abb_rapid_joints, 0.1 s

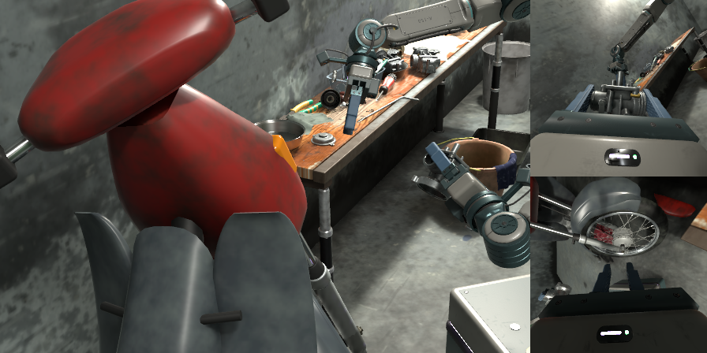R joints -13 33 98 -113 60 10, 452 -335 641, 38 53 -75, -16 -76 -62, 28. L joints -7 -6 76 95 -91 22, 375 -23 680, 3 -98 20, -68 -17 -71, 87. Torso joints 695. Camera 939 1084 1264, -18 -88 -44, -97 23 -5
T_ROB_R: MoveAbsJ [-12.6,32.5,97.7,-112.6,60.0,9.8], vmax, fine, tool0;
T_ROB_R: g_MoveTo 27.9;
T_ROB_L: MoveAbsJ [-7.0,-6.5,75.5,95.3,-91.1,21.7], vmax, fine, tool0;
T_ROB_L: g_MoveTo 87.0;
Set_torso [695.4];

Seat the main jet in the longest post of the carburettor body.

T_ROB_R: MoveAbsJ [-13.0,36.4,95.4,-118.5,52.9,6.8], vmax, fine, tool0;
T_ROB_L: MoveAbsJ [-6.9,-6.5,75.4,95.4,-91.3,33.0], vmax, fine, tool0;
T_ROB_L: g_MoveTo 76.9;
